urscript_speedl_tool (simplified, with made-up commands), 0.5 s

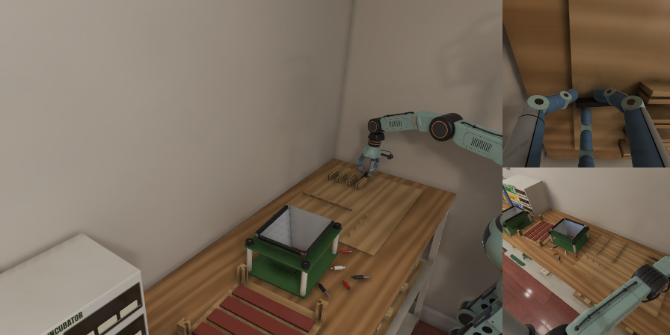R 602 891 1810, -5 100 2, -90 -4 -42, 30, tips 0 -23 147, 19 11 146, -20 12 147. Base. Camera 1739, 1 44 90, 100 -2 0

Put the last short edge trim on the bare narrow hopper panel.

speedl(in_tool([0.027, 0.054, -0.047, 0.07, 0.07, 0.00]), a=5)
rq_move(201)
set_thumb([0.000, 0.000, 0.000])
set_index([0.000, 0.000, 0.000])
set_middle([0.000, 0.000, 0.000])
set_base([0.000, 0.000, 0.000])
